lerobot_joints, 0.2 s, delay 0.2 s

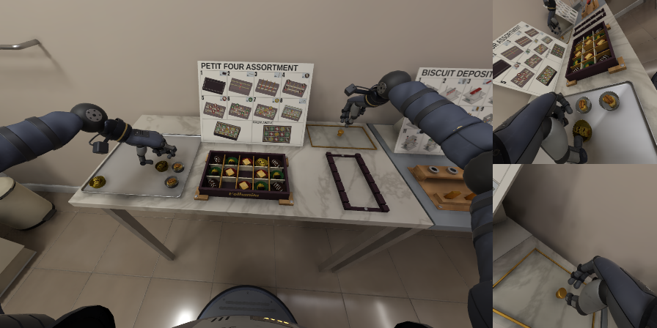R joints 84 42 -78 54 72 -58 16, 741 -377 76, 1 0 -100, 100 -3 1, 14, tips 15 32 124, 24 62 125, 7 61 125, -10 40 66, -21 39 59. L joints 92 69 -100 93 118 -55 -50, 530 316 39, 0 0 -100, -44 90 0, 29, tips 16 -17 107, 16 -77 107, 6 -44 74, -10 -40 66, -22 -39 59. Torso joints 624. Base. Head 2 48. Camera 129 3 484, 67 3 -74, 4 -100 0
{"right_j1.pos": 84.3, "right_j2.pos": 42.0, "right_j3.pos": -78.2, "right_j4.pos": 54.2, "right_j5.pos": 72.5, "right_j6.pos": -57.7, "right_j7.pos": 15.6, "right_grip.pos": 15, "right_thumb_x.pos": 15.4, "right_thumb_y.pos": 32.1, "right_thumb_z.pos": 124.2, "right_index_x.pos": 23.8, "right_index_y.pos": 61.6, "right_index_z.pos": 125.5, "right_middle_x.pos": 6.8, "right_middle_y.pos": 61.2, "right_middle_z.pos": 125.1, "right_ring_x.pos": -9.9, "right_ring_y.pos": 40.2, "right_ring_z.pos": 66.0, "right_little_x.pos": -21.2, "right_little_y.pos": 39.0, "right_little_z.pos": 59.3, "left_j1.pos": 92.4, "left_j2.pos": 68.7, "left_j3.pos": -100.1, "left_j4.pos": 93.1, "left_j5.pos": 118.2, "left_j6.pos": -55.0, "left_j7.pos": -49.9, "left_grip.pos": 30, "left_thumb_x.pos": 16.2, "left_thumb_y.pos": -16.7, "left_thumb_z.pos": 106.6, "left_index_x.pos": 16.0, "left_index_y.pos": -76.9, "left_index_z.pos": 107.3, "left_middle_x.pos": 6.4, "left_middle_y.pos": -43.8, "left_middle_z.pos": 73.8, "left_ring_x.pos": -10.2, "left_ring_y.pos": -40.1, "left_ring_z.pos": 65.7, "left_little_x.pos": -21.7, "left_little_y.pos": -39.1, "left_little_z.pos": 59.3, "t1.pos": 623.7, "forward.pos": 0.0, "left.pos": 0.0, "turn_left.pos": 0.0, "pan.pos": 2.3, "tilt.pos": 47.9}

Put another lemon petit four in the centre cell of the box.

{"right_j1.pos": 84.3, "right_j2.pos": 42.0, "right_j3.pos": -78.2, "right_j4.pos": 54.2, "right_j5.pos": 72.5, "right_j6.pos": -57.7, "right_j7.pos": 15.7, "right_grip.pos": 15, "right_thumb_x.pos": 15.4, "right_thumb_y.pos": 32.0, "right_thumb_z.pos": 124.2, "right_index_x.pos": 24.4, "right_index_y.pos": 61.9, "right_index_z.pos": 125.8, "right_middle_x.pos": 6.8, "right_middle_y.pos": 61.2, "right_middle_z.pos": 125.1, "right_ring_x.pos": -9.9, "right_ring_y.pos": 40.1, "right_ring_z.pos": 65.8, "right_little_x.pos": -21.0, "right_little_y.pos": 39.0, "right_little_z.pos": 59.3, "left_j1.pos": 90.5, "left_j2.pos": 68.8, "left_j3.pos": -99.9, "left_j4.pos": 92.0, "left_j5.pos": 118.8, "left_j6.pos": -54.4, "left_j7.pos": -52.6, "left_grip.pos": 30, "left_thumb_x.pos": 16.1, "left_thumb_y.pos": -16.6, "left_thumb_z.pos": 106.6, "left_index_x.pos": 15.8, "left_index_y.pos": -76.9, "left_index_z.pos": 107.3, "left_middle_x.pos": 6.5, "left_middle_y.pos": -43.8, "left_middle_z.pos": 74.0, "left_ring_x.pos": -10.2, "left_ring_y.pos": -39.9, "left_ring_z.pos": 64.9, "left_little_x.pos": -21.3, "left_little_y.pos": -38.4, "left_little_z.pos": 59.3, "t1.pos": 623.8, "forward.pos": 0.0, "left.pos": 0.0, "turn_left.pos": 0.0, "pan.pos": 2.2, "tilt.pos": 48.0}
